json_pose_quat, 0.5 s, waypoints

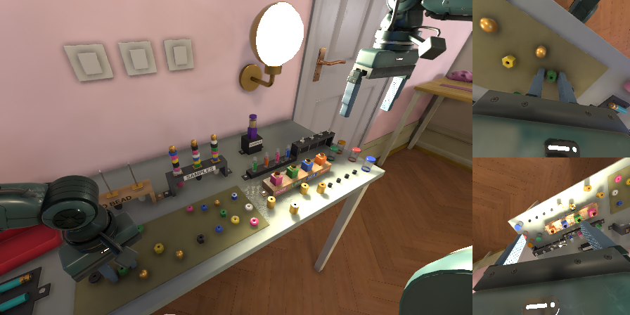R 439 -445 1031, 0 0 -100, 0 100 0, 110. L 370 144 778, 1 0 -100, -48 88 -1, 27. Base. Camera 113 -26 1208, 77 -24 -59, -30 -96 0
{"right": {"position": [0.439, -0.445, 1.031], "rotation": [0.000, 0.000, -1.000, 0.000], "gripper": 0.110}, "left": {"position": [0.370, 0.144, 0.778], "rotation": [0.006, -0.249, 0.968, -0.002], "gripper": 0.027}, "base": [0.000, 0.000, 0.000]}

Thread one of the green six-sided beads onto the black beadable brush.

{"right": {"position": [0.439, -0.445, 1.032]}, "left": {"position": [0.369, 0.144, 0.778], "gripper": 0.002}}
